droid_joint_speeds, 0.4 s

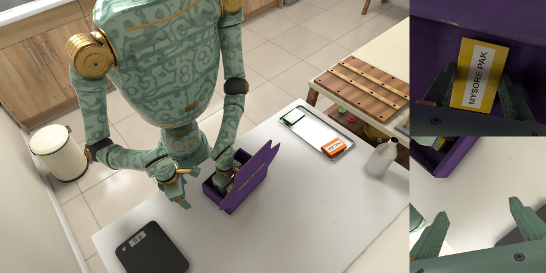R joints 7 20 -15 120 81 -134 14, 360 -192 157, 10 22 -97, 90 -44 0, 80. L joints 24 -5 -52 72 35 -101 92, 389 -18 22, 17 3 -98, 17 -99 -1, 54. Torso joints 417. Base. Camera 801 -361 1001, -54 33 -77, 59 80 -7

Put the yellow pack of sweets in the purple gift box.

[0.00, 0.00, 0.00, 0.00, 0.01, -0.01, 0.01, 0.28, 0.01, -0.01, -0.01, -0.03, 0.00, 0.01, 0.00, 0.40, -0.002, 0.000, 0.000, 0.000]
